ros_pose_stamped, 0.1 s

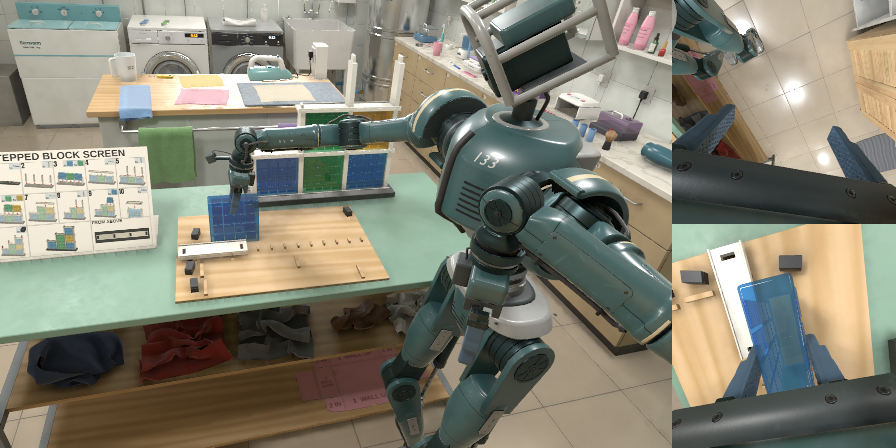R 542 -509 132, 21 0 -98, 1 -100 0, 50. L 238 302 373, 0 -1 -100, 57 82 -1, 110. Base. Camera 588 738 855, -24 -81 -53, -97 24 7
right_pose: {position: {x: 0.5424, y: -0.5088, z: 0.1318}, orientation: {x: -0.994, y: -0.007, z: -0.106, w: 0.000}}
right_gripper: {position: 0.0499}
left_pose: {position: {x: 0.2384, y: 0.3021, z: 0.3733}, orientation: {x: 0.297, y: 0.955, z: -0.003, w: 0.000}}
left_gripper: {position: 0.1100}
base: {forward: 0.0000, left: 0.0000, turn_left: 0.000}

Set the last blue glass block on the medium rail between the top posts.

right_pose: {position: {x: 0.5418, y: -0.5081, z: 0.1428}, orientation: {x: -0.994, y: -0.006, z: -0.106, w: 0.001}}
right_gripper: {position: 0.0399}
left_pose: {position: {x: 0.2383, y: 0.3024, z: 0.3734}, orientation: {x: 0.297, y: 0.955, z: -0.003, w: 0.000}}
base: {forward: 0.0002, left: 0.0000, turn_left: 0.000}
